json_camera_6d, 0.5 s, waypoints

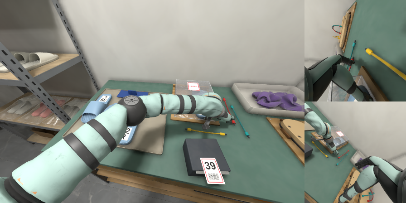R 438 68 139, 4 74 67, 19 -66 72, 81, tips 13 -10 103, 18 89 104, 3 90 105. L 330 95 521, 13 35 93, -98 -9 17, 81, tips 13 16 100, 17 -92 103, 3 -95 102. Base. Head 11 30. Camera 1299, -4 -74 -67
{"right": {"position": [0.438, 0.068, 0.139], "rotation": [-0.981, -0.098, 0.170, 0.192, -0.662, 0.725], "gripper": 0.081, "thumb": [0.013, -0.010, 0.103], "index": [0.018, 0.089, 0.104], "middle": [0.003, 0.090, 0.105]}, "left": {"position": [0.330, 0.095, 0.521], "rotation": [-0.142, 0.931, -0.336, -0.981, -0.089, 0.170], "gripper": 0.081, "thumb": [0.013, 0.016, 0.100], "index": [0.017, -0.092, 0.103], "middle": [0.003, -0.095, 0.102]}, "base": [0.000, 0.000, 0.000], "head": [0.198, 0.523]}

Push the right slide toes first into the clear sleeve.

{"right": {"position": [0.438, 0.068, 0.139], "rotation": [-0.981, -0.097, 0.171, 0.192, -0.662, 0.725], "gripper": 0.081, "thumb": [0.013, -0.010, 0.103], "index": [0.018, 0.089, 0.104], "middle": [0.003, 0.090, 0.105]}, "left": {"position": [0.332, 0.090, 0.526], "rotation": [-0.135, 0.947, -0.292, -0.981, -0.086, 0.173], "gripper": 0.081, "thumb": [0.012, 0.016, 0.101], "index": [0.018, -0.095, 0.101], "middle": [0.003, -0.095, 0.102]}, "base": [0.000, 0.000, 0.000], "head": [0.197, 0.523]}
